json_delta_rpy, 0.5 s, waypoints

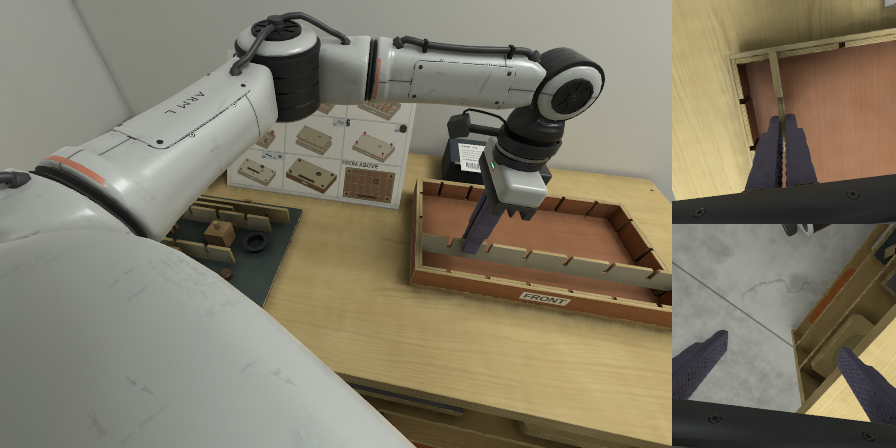R 335 -368 161, 0 0 -100, 53 85 0, 128. L 524 96 79, -5 2 -100, 87 49 -3, 5. Base. Head 41 46. Camera 130 53 462, 52 46 -72, 66 -75 0

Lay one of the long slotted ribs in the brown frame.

{"right": {"position": {"x": 0.5, "y": 0.3, "z": 0.0}}, "left": {"position": {"x": -1.5, "y": -0.2, "z": -12.8}, "rotation": {"roll": 1.8, "pitch": -1.3, "yaw": 0.0}, "grip": 0.00}, "base": {"forward": -0.1, "left": 0.1, "turn_left": 0.0}}
